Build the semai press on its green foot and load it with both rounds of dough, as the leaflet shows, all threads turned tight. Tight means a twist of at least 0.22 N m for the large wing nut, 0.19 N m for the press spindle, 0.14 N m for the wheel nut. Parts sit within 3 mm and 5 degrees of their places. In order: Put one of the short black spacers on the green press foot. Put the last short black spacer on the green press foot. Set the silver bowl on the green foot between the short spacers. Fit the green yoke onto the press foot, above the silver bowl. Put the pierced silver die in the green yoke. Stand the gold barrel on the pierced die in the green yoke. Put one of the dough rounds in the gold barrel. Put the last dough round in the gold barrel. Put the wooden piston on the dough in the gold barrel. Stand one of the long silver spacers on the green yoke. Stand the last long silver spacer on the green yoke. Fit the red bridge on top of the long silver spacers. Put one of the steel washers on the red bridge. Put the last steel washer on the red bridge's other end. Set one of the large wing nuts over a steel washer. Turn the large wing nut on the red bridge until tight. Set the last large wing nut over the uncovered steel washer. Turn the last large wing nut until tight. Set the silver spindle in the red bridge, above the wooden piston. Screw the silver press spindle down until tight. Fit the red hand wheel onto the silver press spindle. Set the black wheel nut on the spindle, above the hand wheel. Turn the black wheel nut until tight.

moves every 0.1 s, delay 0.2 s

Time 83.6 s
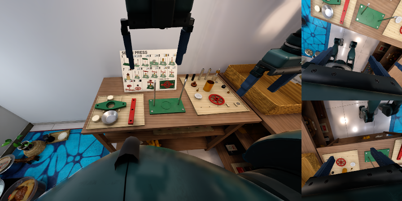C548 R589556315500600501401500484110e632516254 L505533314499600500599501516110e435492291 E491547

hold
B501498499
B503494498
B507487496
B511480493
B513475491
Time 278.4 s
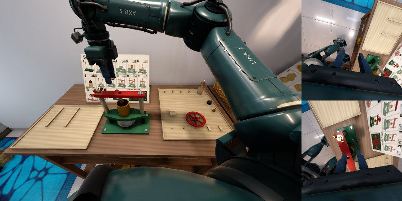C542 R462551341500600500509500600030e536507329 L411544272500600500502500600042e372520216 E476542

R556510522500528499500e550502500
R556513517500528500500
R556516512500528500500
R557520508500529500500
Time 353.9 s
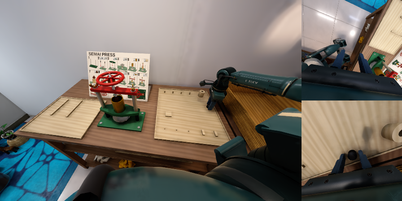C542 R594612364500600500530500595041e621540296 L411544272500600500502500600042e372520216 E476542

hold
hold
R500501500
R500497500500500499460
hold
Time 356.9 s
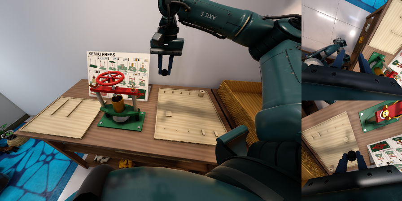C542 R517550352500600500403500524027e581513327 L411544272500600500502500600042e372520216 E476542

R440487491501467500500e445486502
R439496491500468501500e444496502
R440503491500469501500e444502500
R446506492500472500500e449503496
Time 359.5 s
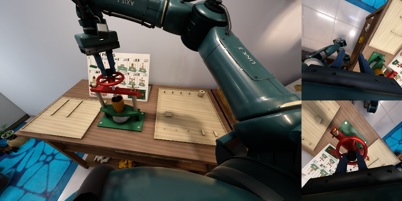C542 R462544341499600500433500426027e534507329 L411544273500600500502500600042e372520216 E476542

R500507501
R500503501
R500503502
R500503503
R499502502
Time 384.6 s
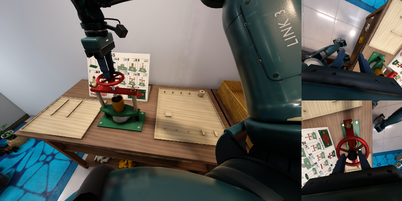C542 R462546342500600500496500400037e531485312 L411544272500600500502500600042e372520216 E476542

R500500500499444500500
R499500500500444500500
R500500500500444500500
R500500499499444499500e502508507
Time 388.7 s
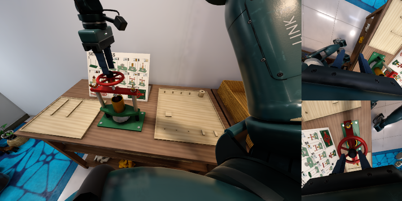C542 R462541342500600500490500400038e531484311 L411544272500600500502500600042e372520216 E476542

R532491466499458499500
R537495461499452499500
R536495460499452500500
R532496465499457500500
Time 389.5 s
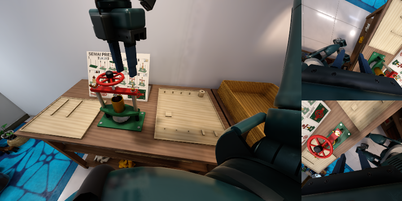C542 R485531317500600500582500443038e560479309 L411544272500600500502500600042e372520216 E476542

hold
R500500500
hold
hold
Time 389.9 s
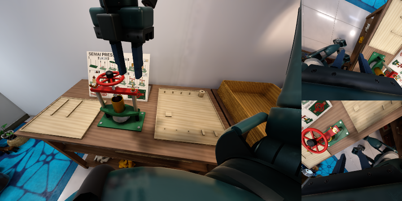C542 R489531313500600500590500457038e563480309 L411544272500600500502500600042e372520216 E476542

hold
hold
hold
hold
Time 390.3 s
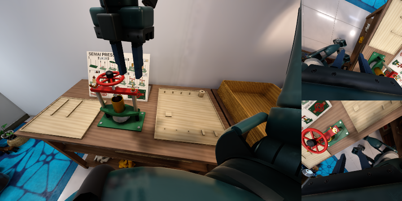C542 R489531313500600500590500457038e564480309 L411544272500600500502500600042e372520216 E476542

hold
hold
hold
hold
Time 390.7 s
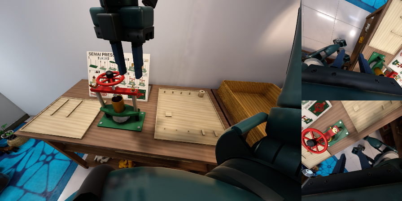C542 R489531313500600500590500457038e563480309 L411544272500600500502500600042e372520216 E476542

done
